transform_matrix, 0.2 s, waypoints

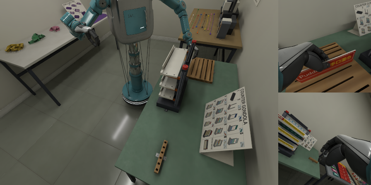R 392 -396 1228, 44 25 -86, 75 43 50, 19, tips 15 30 125, 24 64 126, 6 64 125. L 399 473 857, 33 -38 -87, -76 -65 0, 1, tips 15 -38 124, 24 -53 125, 6 -54 125. Base. Camera 1213 -452 1600, -63 25 -74, 42 91 -5
right matrix: -0.503 0.746 0.436 0.392 0.864 0.435 0.253 -0.396 -0.001 0.504 -0.864 1.228; gripper: 0.019; thumb: 0.015 0.030 0.125; index: 0.024 0.064 0.126; middle: 0.006 0.064 0.125
left matrix: 0.564 -0.757 0.328 0.399 -0.657 -0.653 -0.377 0.473 0.500 -0.002 -0.866 0.857; gripper: 0.001; thumb: 0.015 -0.038 0.124; index: 0.024 -0.053 0.125; middle: 0.006 -0.054 0.125
base: 0.000 0.000 0.000

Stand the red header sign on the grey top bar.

right matrix: -0.503 0.746 0.435 0.392 0.864 0.435 0.253 -0.396 -0.001 0.504 -0.864 1.228; gripper: 0.020; thumb: 0.015 0.029 0.125; index: 0.024 0.065 0.126
left matrix: 0.579 -0.752 0.317 0.425 -0.656 -0.660 -0.366 0.466 0.484 0.004 -0.875 0.887; gripper: 0.000; thumb: 0.016 -0.046 0.122; index: 0.022 -0.049 0.124; middle: 0.006 -0.050 0.123
